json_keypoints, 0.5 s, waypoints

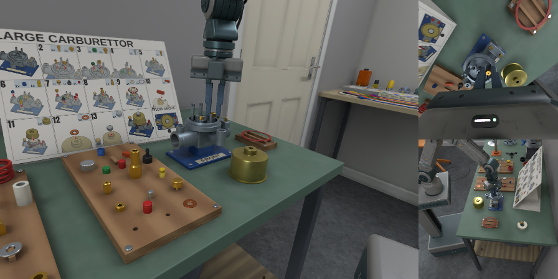R 512 -257 100, 0 0 -100, -90 -43 0, 12. Camera 236 237 243, 46 -81 -36, -85 -52 7
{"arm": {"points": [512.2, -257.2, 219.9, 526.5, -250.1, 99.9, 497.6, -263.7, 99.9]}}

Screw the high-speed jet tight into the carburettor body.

{"arm": {"points": [506.6, -256.6, 219.7, 518.4, -265.1, 99.7, 495.6, -247.3, 99.7]}}
